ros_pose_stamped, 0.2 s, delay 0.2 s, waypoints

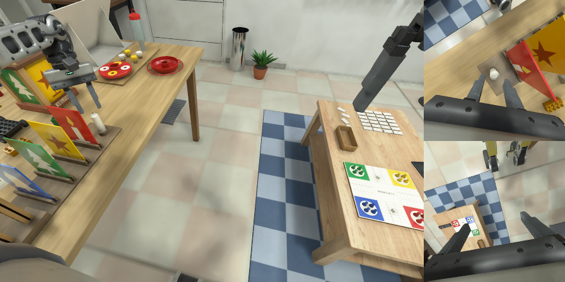R 366 -171 1111, 0 0 -100, 0 100 0, 110. L 465 518 893, -18 -19 -96, -74 68 0, 40. Base. Head 16 48. Camera 116 22 1259, 64 18 -74, 28 -96 0
right_pose: {position: {x: 0.3656, y: -0.1709, z: 1.1108}, orientation: {x: 0.000, y: 1.000, z: 0.000, w: 0.000}}
right_gripper: {position: 0.1100}
left_pose: {position: {x: 0.4652, y: 0.5175, z: 0.8933}, orientation: {x: 0.398, y: -0.907, z: 0.053, w: 0.122}}
left_gripper: {position: 0.0397}
base: {forward: 0.0000, left: 0.0000, turn_left: 0.000}
head: {pan: 0.279, tilt: 0.838}

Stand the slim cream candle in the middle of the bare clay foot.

right_pose: {position: {x: 0.3661, y: -0.1701, z: 1.1109}, orientation: {x: 0.000, y: 1.000, z: 0.000, w: 0.000}}
left_pose: {position: {x: 0.4647, y: 0.5159, z: 0.8894}, orientation: {x: 0.396, y: -0.909, z: 0.051, w: 0.118}}
base: {forward: -0.0002, left: 0.0001, turn_left: 0.000}
head: {pan: 0.269, tilt: 0.831}
